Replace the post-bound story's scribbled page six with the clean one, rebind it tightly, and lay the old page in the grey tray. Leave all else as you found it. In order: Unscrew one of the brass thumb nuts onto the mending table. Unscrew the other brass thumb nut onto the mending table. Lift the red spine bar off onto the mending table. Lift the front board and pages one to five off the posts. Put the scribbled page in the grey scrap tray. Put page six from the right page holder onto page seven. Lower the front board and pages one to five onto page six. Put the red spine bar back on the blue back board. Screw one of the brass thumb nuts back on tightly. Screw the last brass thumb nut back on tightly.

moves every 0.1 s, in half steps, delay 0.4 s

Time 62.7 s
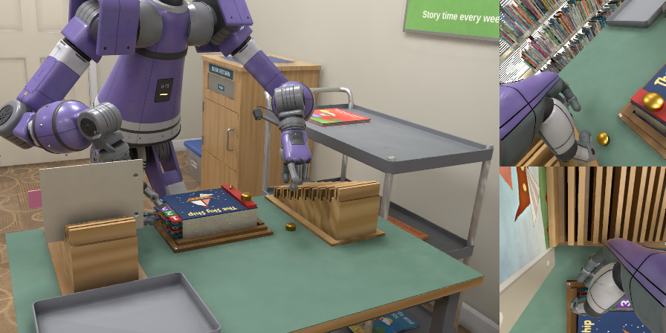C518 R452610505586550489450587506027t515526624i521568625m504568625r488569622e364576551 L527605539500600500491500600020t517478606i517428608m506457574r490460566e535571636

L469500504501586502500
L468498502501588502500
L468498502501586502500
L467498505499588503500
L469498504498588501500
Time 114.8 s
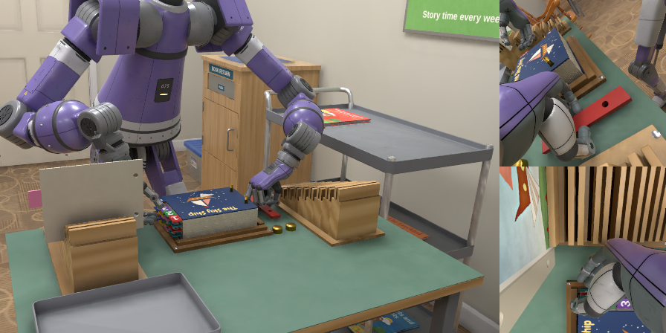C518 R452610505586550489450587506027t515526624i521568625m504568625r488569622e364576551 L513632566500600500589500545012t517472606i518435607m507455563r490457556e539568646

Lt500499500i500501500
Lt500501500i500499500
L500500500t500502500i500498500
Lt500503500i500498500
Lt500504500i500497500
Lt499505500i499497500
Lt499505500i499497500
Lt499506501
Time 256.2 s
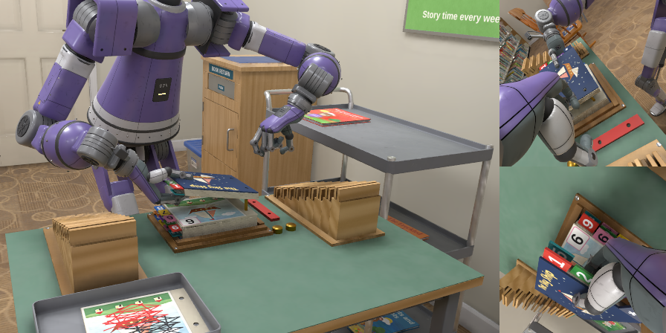C518 R468603532592497539506599492013t515534624i521562625m504562625r488560621e369585569 L518594567500600500589500545027t516482607i516423608m506456574r490459566e552542647

R499502498i500483493r501496498 Lt500500499i500501500
R500504496501500502500 Lt500495499i501507498m500500498r500500498
Lt500498500i500501500m499500500r500501500
R501504497i499484494r500496499 Lm500500501r500500501
R502504499 Lr500500501
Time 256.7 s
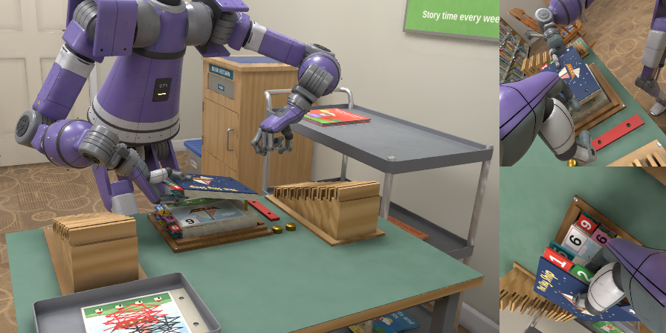C518 R468604533592501539503599490013t514534623i520562625m504562625r487561621e368585569 L518594567500600500589500545022t516479607i517428608m506456574r490459566e552542647

R503504501r500496499
R501504502
R499504503
R498504501
R498506501r500495498e506504509
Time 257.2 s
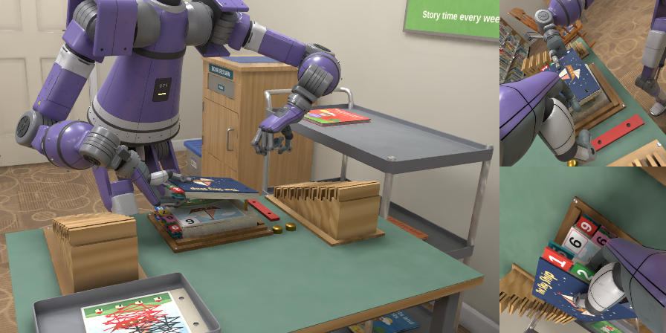C518 R468605532592501539503599490013t514534623i521561625m504562625r487561621e369585569 L518594567500600500589500545020t516478606i517430608m506456574r490460566e552542647

R500508500t502525489e506504509
R500510500
R501508502
R501506502
R501504502r501494498
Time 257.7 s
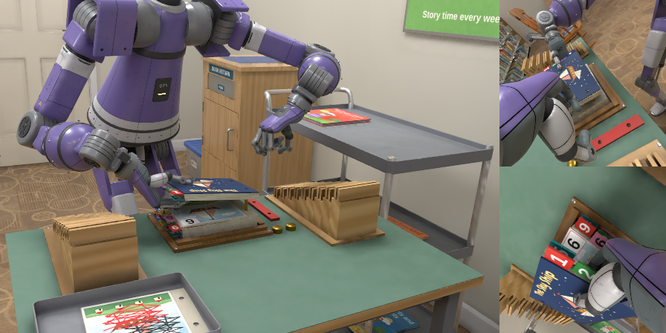C518 R468606532592501539503599490013t514534623i521561625m504562625r487562621e369585570 L518594567500600500589500545020t516478606i517429608m506456575r490460566e552542647

Ri499483493
hold
hold
Rt503525490
hold
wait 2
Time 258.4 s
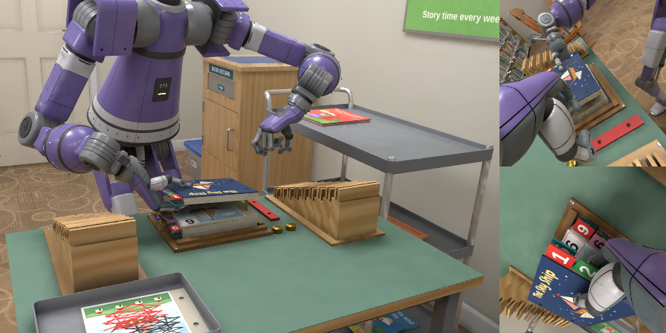C518 R468608532592501539503599490012t514534623i521561625m504562625r487562621e370586570 L518594567500600500589500545020t516478606i517429608m506456575r490460566e552541647

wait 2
R501498502
R501492502501502502500
R501486502501502504500
R501482502502502506500
R500482500502502506500
R500482500501502504500
R500484500501502504500
R500490500
R500494500r500496499
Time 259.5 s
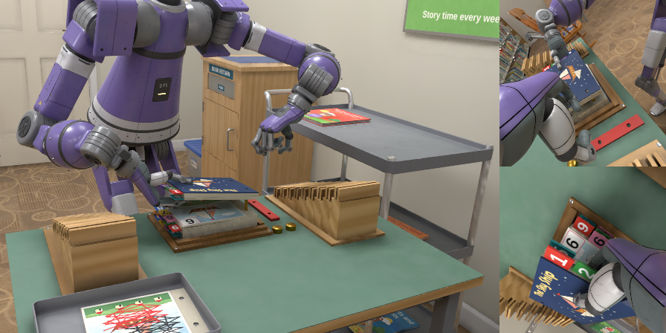C518 R468605533592504538499600491013t514534623i521561625m504562625r487562621e369585570 L518594567500600500589500545020t516478606i517429608m506456575r490460566e552541647

R500500500500500500500
hold
R498502501
R498502501
R498502501r501496498
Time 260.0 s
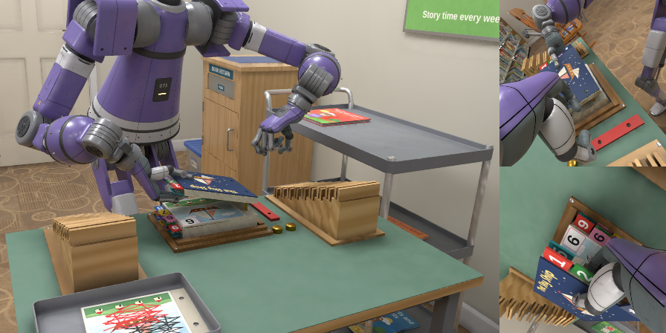C518 R468603533593506537497600492013t515534624i521561625m504562625r487560621e369585568 L518594567500600500589500545020t516478606i517429608m506456575r490460566e552541647

R497502499
R499504498
Rr500496499
R501502497r500497499
R500502500
Rr500496499
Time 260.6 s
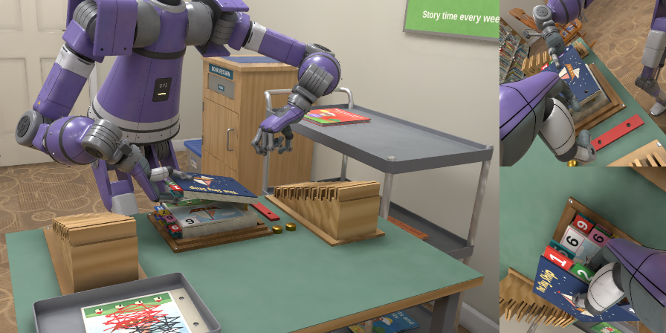C518 R468604533593506537497600492013t515534624i521561625m504562625r488560621e369585569 L518594567500600500589500545020t516478606i517429608m506456575r490460566e552541647

hold
R500500500
hold
hold
Rr501496498
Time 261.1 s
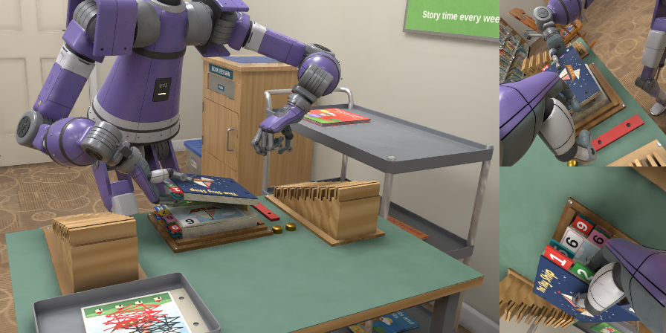C518 R468604533593506537497600492013t515534624i521561625m504562625r487560621e369585569 L518594567500600500589500545020t516478606i517429608m506456575r490460566e552541647

hold
hold
Rr500497499
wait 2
R498502501
R498504501r501496499
R500508500
R500508500
R500508500
R500508500
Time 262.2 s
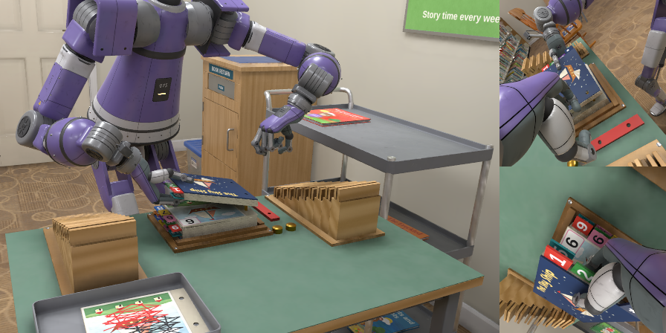C518 R468605533593506537497600492013t515534624i521561625m504562625r487560621e369585569 L518594567500600500589500545020t516478606i517429608m506456575r490460566e552541647

R500508500
R500506500
hold
hold
hold
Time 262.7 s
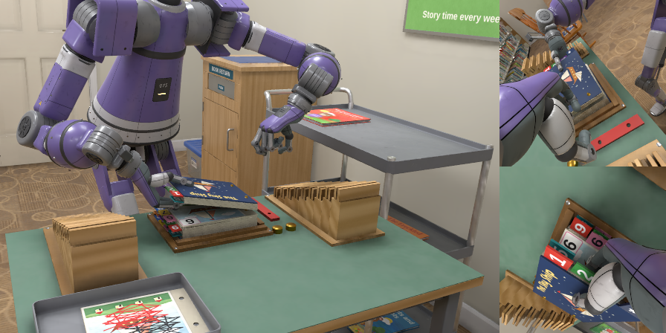C518 R468607533593506537497600492013t515534624i521561625m504562625r488560621e369585569 L518594567500600500589500545020t516478606i517429608m506456575r490460566e552541647

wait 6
R499498498501500502500t501520492i499487495m501495498r500497499
R499498498500500506500t500507498i500495498m500498499r500499500
R500498500500500511500t500499500i500501500m500501500r500501500
R500498500501500513500
R501498497501500513500t500498500i500501500m500502500r500502500
R501498497501500513500t500498500i500501500m500502500r500502500
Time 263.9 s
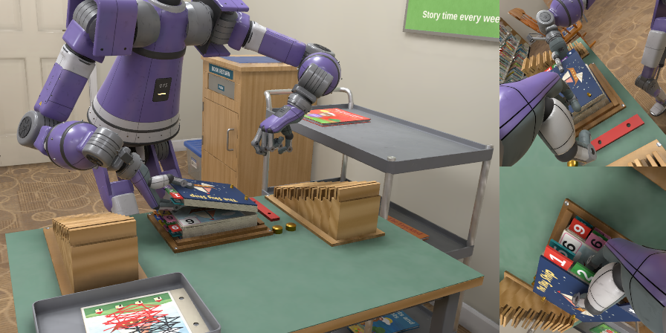C518 R468608533593507537496600492013t515534624i521561625m504562625r488560621e370585569 L518594567500600500589500545020t516478606i517429608m506456575r490460566e552541647

R502498499500500511500t500494500i500504500m500504500r500506500
R501498497501502508500i500505500m500504500r500506499
R499498487500508506500i500504500m500504500r500505499
R501498476499514507500t500498501i500502500
R502498467499518507500m500500499
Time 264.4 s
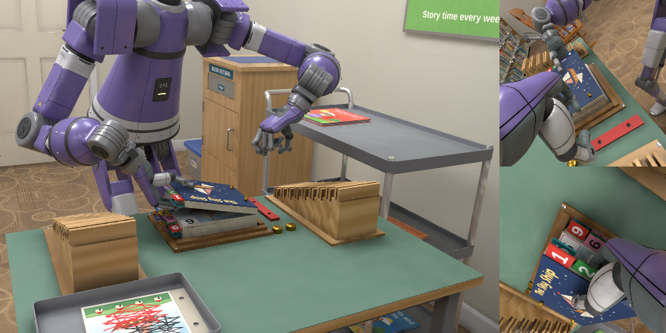C518 R468608532591517537485599492019t515532624i521565625m504565625r488564622e371585565 L518594567500600500589500545020t516478606i517429608m506456575r490460566e552541647

R501500461499522507500r500499500
R501500459497524510500m500498499r500498500
R499500460498526512500i500499500r500497500
R499500460499526513500i500498500m500497500
R497502460498526516500i500497500r501496500
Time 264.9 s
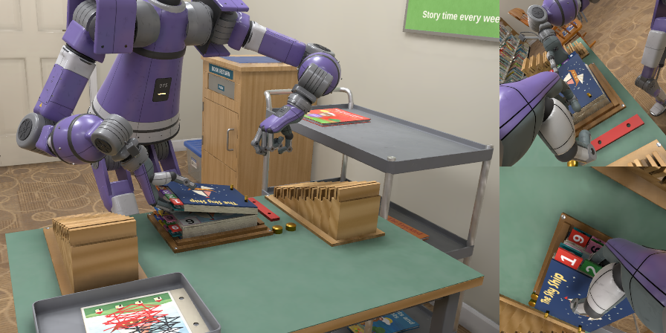C518 R469608528593524528477597494031t515526624i521571626m504572626r487572621e372586563 L518594567500600500589500545020t516478606i517429608m506456575r490460566e552541647

R493502462499524518500i500498500
R487504467499524520500r501496499
R479506474500522522500r500496499
R474508483501520519500
R475514486501512513500r500496499
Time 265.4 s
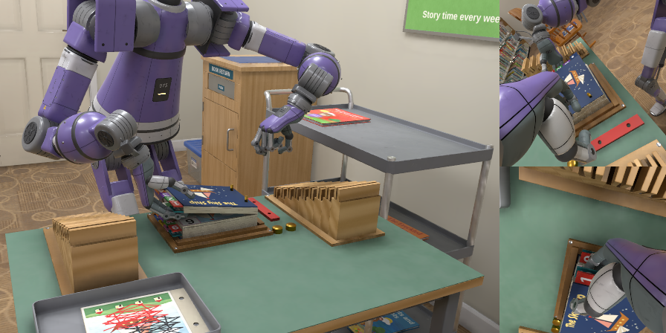C518 R468609516594535506465594498029t515526625i521569626m504570625r487571622e377587560 L518594567500600500589500545020t516478606i517429608m506456575r490460566e552541647

R481520490
R487520494r500497499
R490516497
R493510499
R495506498
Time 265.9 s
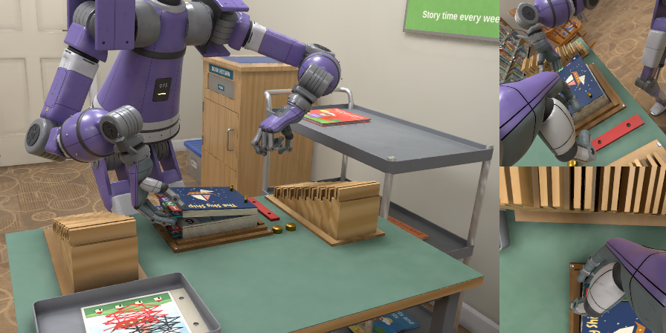C518 R463612509586549489451587506028t515526625i521568626m504569625r488569622e379587558 L518594567500600500589500545020t516478606i517429608m506456575r490460566e552541647

R497506497
R497506497 L500502500
R495504498r500498500 L498512501
R495502498 L494524500
R492500497r500499500 L491536499
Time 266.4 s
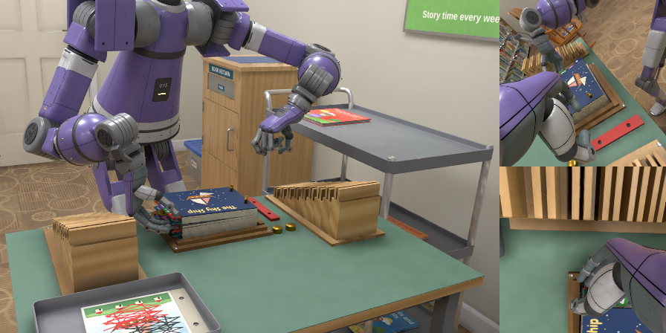C518 R460616508586550489451587506028t515526625i521568626m504569625r488568621e377587559 L518594567500600500589500545020t516478606i517429608m506456575r490460566e552541647

R487498494 L491542499
R480490493r500502500 L491544499
R475480493 L491544499
R469464493 L491544499
R465452495501498497500 L490542497
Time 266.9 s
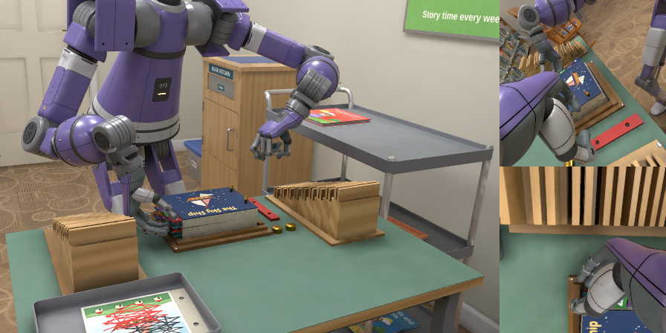C518 R459617507586550489451587506028t515526625i521568626m504569625r488567621e376586559 L517599567500600500589500545020t516478606i517429608m506456575r490460566e552544647

R452438493500496496500 L490544497
R443428493500494494500 L491544499
R443426493499492492500 L494544500
R446428494499492492500 L496544500e493514494
R455440495499494492500 L497536499e495510493
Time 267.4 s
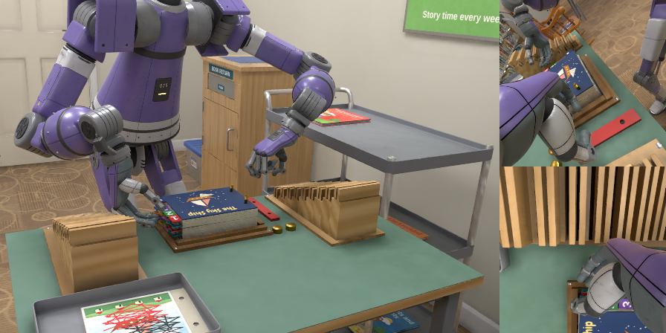C518 R452609505586549490451587506028t515526625i521568626m504569625r488569621e372584558 L515610566500600500589500545020t516478606i517429608m506456575r490460566e550549646

R465456495500496494500 L497524499
R481476497 L500514500
hold
R500500500
hold
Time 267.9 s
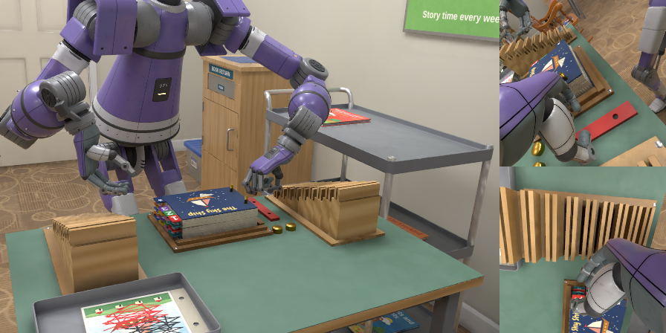C518 R438592503590544494456590503028t515526625i521568626m504569625r488569621e362578558 L513621566500600500589500545020t516478606i517429608m506456575r490460566e547554644

R500500500 L500502500
L500510500500498500500
L500518500
L500526500
L500530500500498500500
L500530500
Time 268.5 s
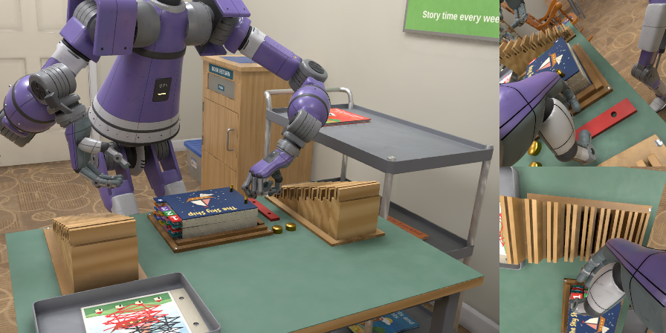C518 R435587503591542495458591502028t515526625i521568626m504569625r488569621e361577557 L513624566500600500589500545020t516478606i517429608m506456575r490460566e547554644

L500522500
L499516498
L500512500
hold
Li500499500
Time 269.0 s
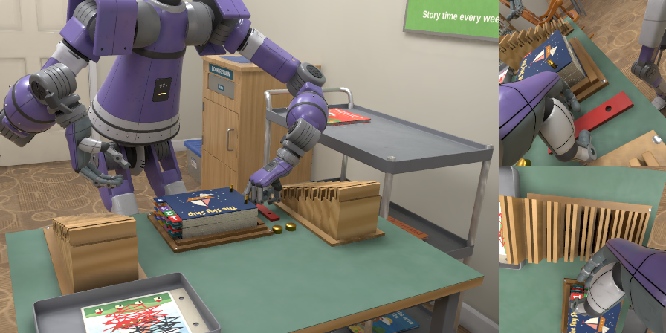C518 R435587503591542495458591502028t515526625i521568626m504569625r488569621e361577557 L513630566500600500588500547020t516478606i517429608m506456575r490460566e545557643

Lt501499500
hold
Lt501497500i500502500
Lt501495500i501504500
Li501504500
Li500505500
Lt500498500i500504500
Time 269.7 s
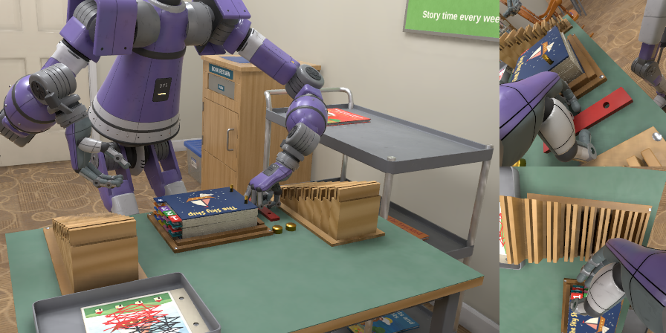C518 R435587503591542495458591502028t515526625i521568626m504569625r488569621e361577557 L513633566500600500588500547019t517477606i517430607m506456575r490460566e544559643

Lt500502500i500501500
Lt500499499i501502499m500500498r500500499
Lt500496498i501504498m500500497r500500497
Lt500495498m500500497
Lt500494498i500506498m500500497r500500497
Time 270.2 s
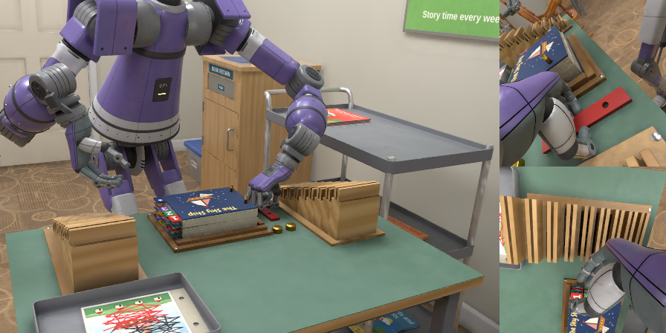C518 R435587503591542495458591502028t515526625i521568626m504569625r488569621e361577557 L513633566500600500588500547012t517473607i517435608m507456575r490460566e544559643

Lm500500497r500500497
Li501507498m500500497
Lm500500497r500500497
Lm500500497r500500497
L500492500
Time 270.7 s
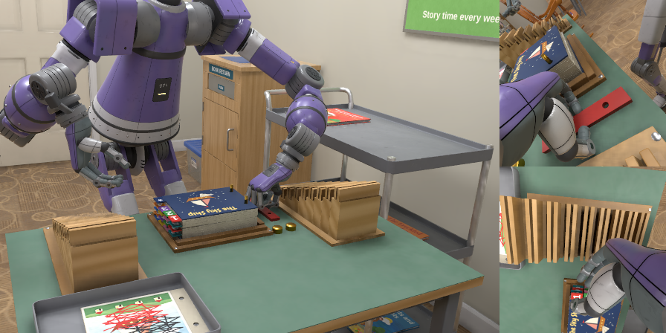C518 R435587503591542495458591502028t515526625i521568626m504569625r488569621e361577557 L513633566500600500588500547011t517472606i517435607m507456571r490460563e544559643

L500480500i501507497m500500497r500499497
L499456498
L499432498
L499412496m500499498r500499499e522458506
L492402490
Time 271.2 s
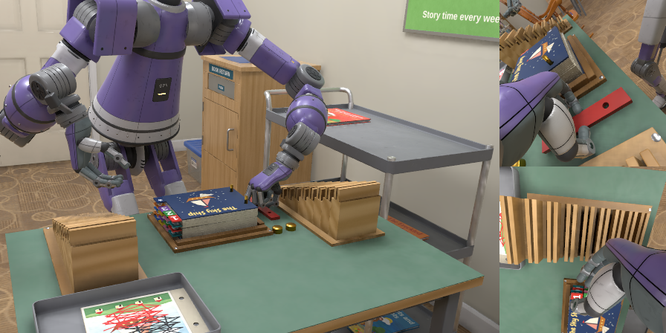C518 R435587503591542495458591502028t515526625i521568626m504569625r488569621e361577557 L513632566500600500588500547011t517472606i518435608m507456566r490460558e545558643

L475418469
L456442444
L442468424
L440492425
L451512442
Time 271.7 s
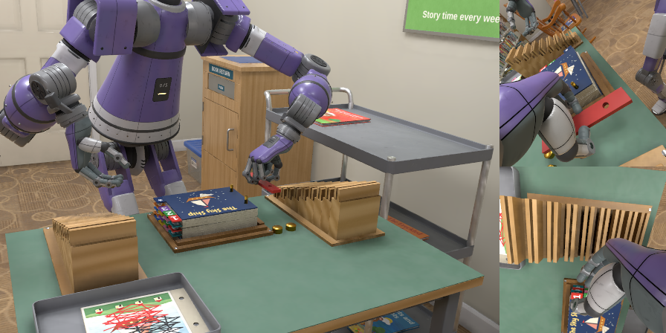C518 R435587503591542495458591502028t515526625i521568626m504569625r488569621e361577557 L512611564500600500588500547012t517472607i517435608m507455563r490458556e549550644

L475526469
L488522487
hold
hold
hold
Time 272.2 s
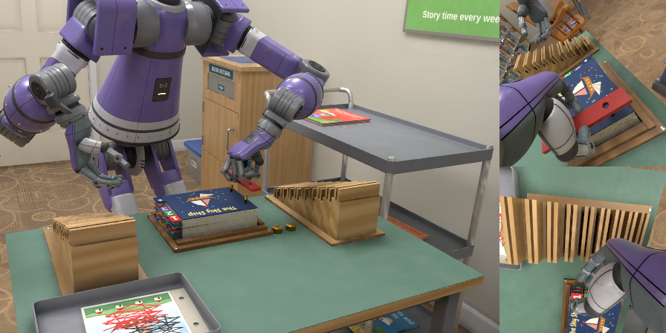C518 R435587503591542495458591502028t515526625i521568626m504569625r488569621e361577557 L499607549500600500589500546012t517472607i517435608m507455563r490458556e546552627

L502502499500502500500
L502506499503504501500
L499508498503504503500
L499506498
L500506500
L500506500e502496499
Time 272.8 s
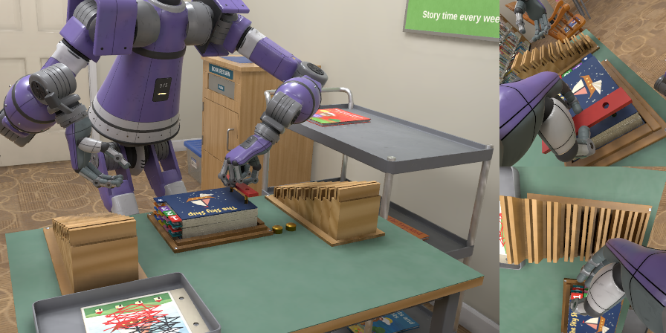C518 R435587503591542495458591502028t515526625i521568626m504569625r488569621e361577557 L497609547500600500589500546012t517472607i517435608m507455563r490458556e544554625

L500508500
L502508499
L500510500
L500510500
L500510500
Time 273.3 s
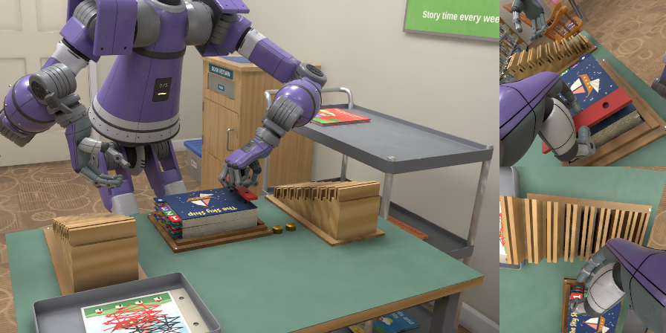C518 R435587503591542495458591502028t515526625i521568626m504569625r488569621e361577557 L497611547498600502590501544012t517472607i517435608m507455563r490458556e544554624

L500510500
L500508500
L501512502
L501514502
L501512502
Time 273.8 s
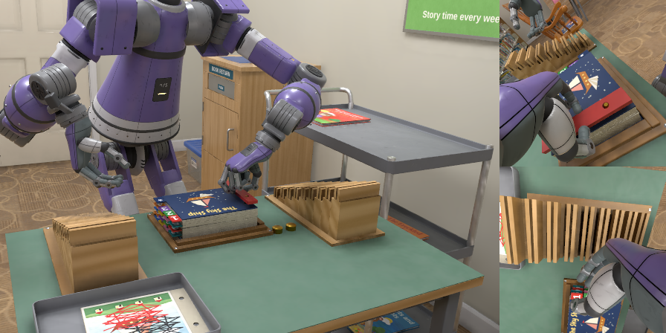C518 R435587503591542495458591502028t515526625i521568626m504569625r488569621e361577557 L497614547498600502590501545012t517472606i517435608m507455563r490458556e543555623

L501510502
hold
hold
hold
L501504502
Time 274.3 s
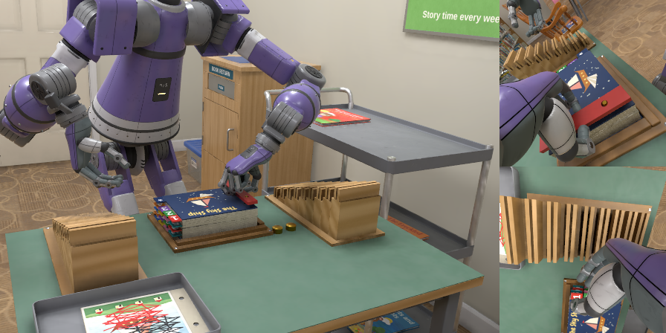C518 R435587503591542495458591502028t515526625i521568626m504569625r488569621e361577557 L497615547498600501590501544011t517471605i518436607m507455563r490458556e543556624

L501500502
L501496502
L500492500
L500486500
L500484500
L500488500
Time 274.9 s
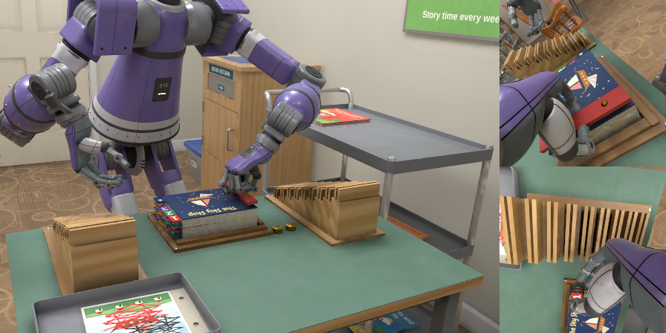C518 R435587503591542495458591502028t515526625i521568626m504569625r488569621e361577557 L497615547498600501590501544011t517471606i518435607m507455563r490458556e543556624

L500492500
hold
L500498500
hold
hold
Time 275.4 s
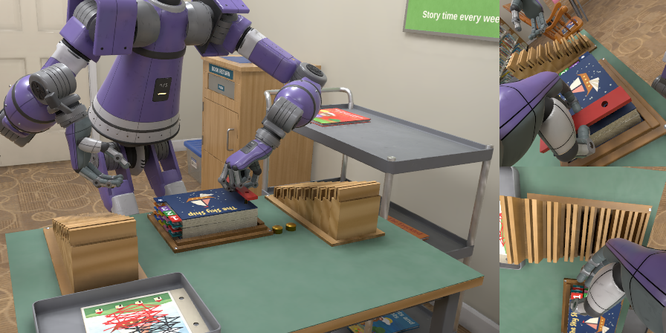C518 R435587503591542495458591502028t515526625i521568626m504569625r488569621e361577557 L497612547498600501590501544011t517471606i518435608m507455563r490458556e544555624

L500502500499500503500
L500504500498498505500
L502504499
L503504501
hold
L499502503
L496502501
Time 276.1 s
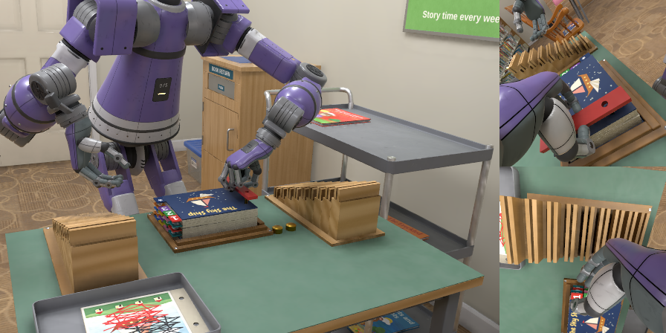C518 R435587503591542495458591502028t515526625i521568626m504569625r488569621e361577557 L497612547497600501589503545011t517471606i518435608m507455563r490458556e544555624

L497502499
hold
L500500496
hold
L502500499t500496499i501508496r499499500
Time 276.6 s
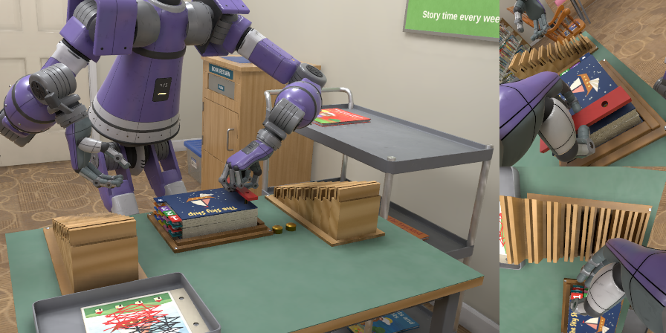C518 R435587503591542495458591502028t515526625i521568626m504569625r488569621e361577557 L497612547496600501589503545011t517471606i518435608m507455563r490458556e544555625

L503500501
hold
L501500502
L499502503
hold
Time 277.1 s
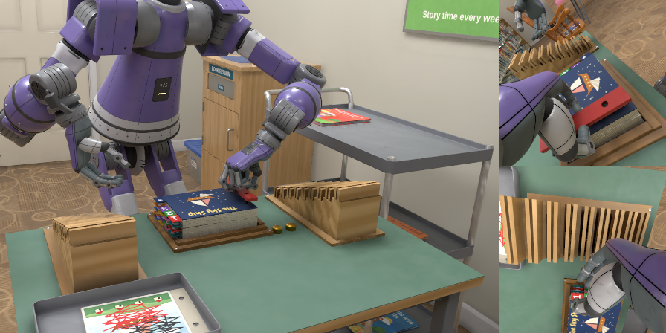C518 R435587503591542495458591502028t515526625i521568626m504569625r488569621e361577557 L497613547496600501589503545011t517471606i518435607m507455563r490458556e543555624

hold
hold
L499502498
L499504498
L500506500
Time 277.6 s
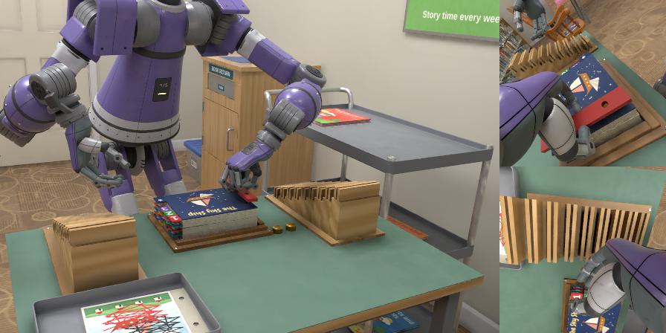C518 R435587503591542495458591502028t515526625i521568626m504569625r488569621e361577557 L497613547496600501589503545011t517472607i518436607m507455563r489457556e543556625

L500508500
L500510500
L500510500
L500508500
L500508500
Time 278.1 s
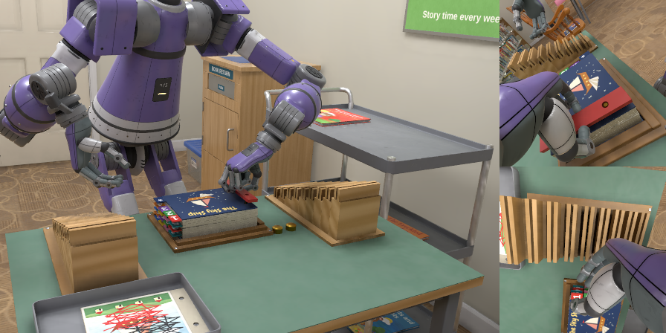C518 R435587503591542495458591502028t515526625i521568626m504569625r488569621e361577557 L497614547496600501589503545011t517472607i518436607m507455563r489457556e543556625

L500508500
L500506500
L500504500
hold
hold
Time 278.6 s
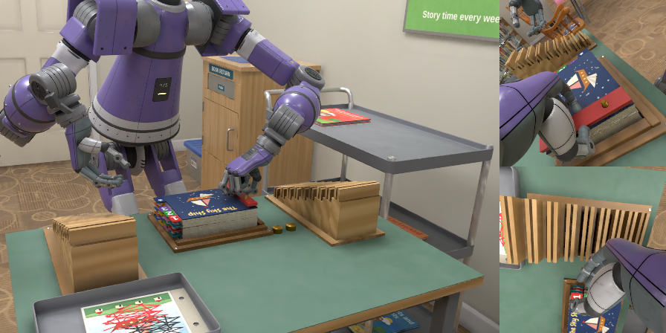C518 R435587503591542495458591502028t515526625i521568626m504569625r488569621e361577557 L497616547496600501589503545011t517472607i518436607m507455563r489457556e542557625

Lt500497499i501505498
Lt500499500i500502500
Lt500501500i500499500
Lt500502500
Lt500503500i500499499
Lt500503500i500498499
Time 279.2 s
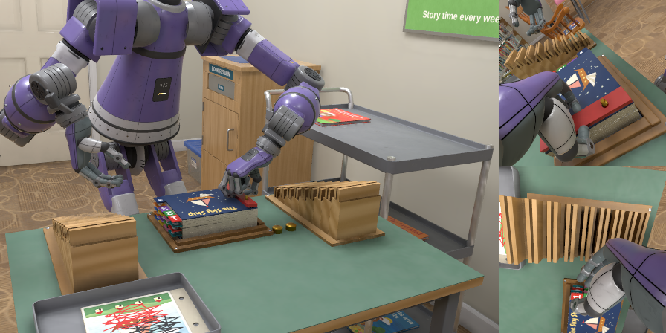C518 R435587503591542495458591502028t515526625i521568626m504569625r488569621e361577557 L497617547496600500589503545011t517472606i518436607m507455563r489457556e542557625

Lt499505501i499495500m500500502r500501502
Lm500501505r500501505
Li499496501m500502507r501503507
Li499497501m500501507r501502507
Li499497501m500500506
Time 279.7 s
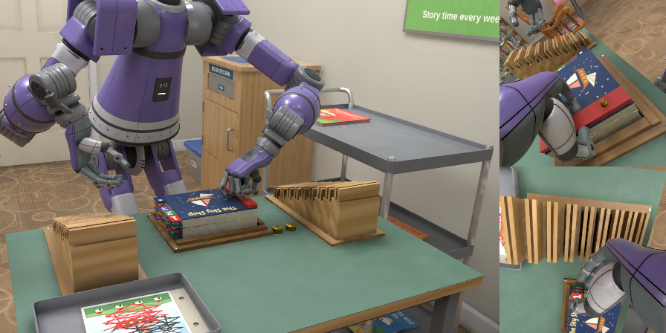C518 R435587503591542495458591502028t515526625i521568626m504569625r488569621e361577557 L497617547496600501589503545015t517474606i517433607m507455563r489457556e542557624

Lr500500503
L500498500
L500488500m500500501
L500476500i500499501
L500464500i500501500
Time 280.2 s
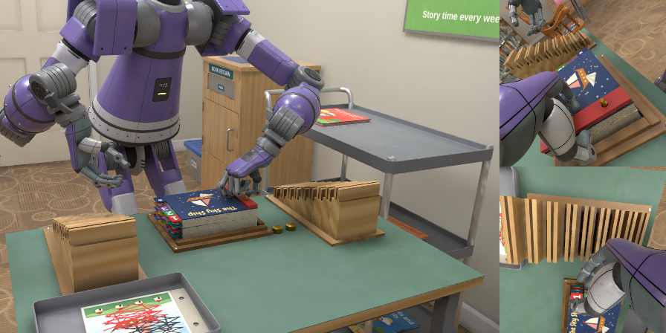C518 R435587503591542495458591502028t515526625i521568626m504569625r488569621e361577557 L497617547496600500589503545020t516478607i517429607m507457571r490460564e542557625

L504458499500496500500e515476500
L516464491500472500500
L530474484501442497500i500501500
L539486480501422497500
L545494478501412497500
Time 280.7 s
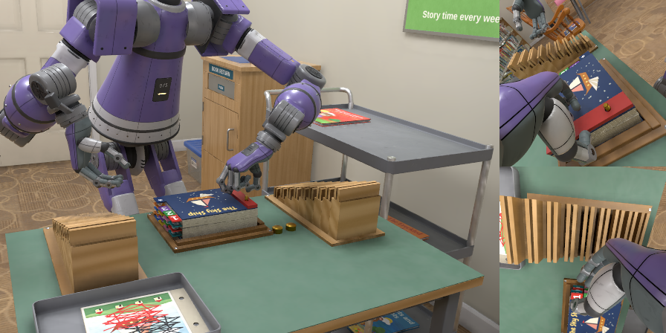C518 R435587503591542495458591502028t515526625i521568626m504569625r488569621e361577557 L497612547496600500589503545021t516478607i516427608m507456574r490460566e543556625

L547498477501408497500
L546498475499410498500
L548498474499408498500
L546500475501408497500
L546504475500410496500
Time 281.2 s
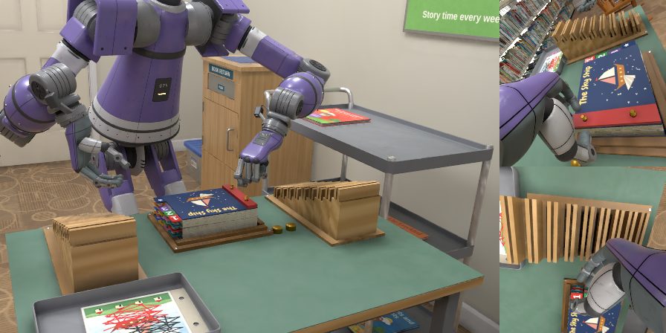C518 R435587503591542495458591502028t515526625i521568626m504569625r488569621e361577557 L505606543497600500554501584021t516478607i517428608m507456574r490460566e547552632

L542516477500414496500
L531550485501440497500
L515584494501470497500e468536489
L504586499e476526499
L500568500
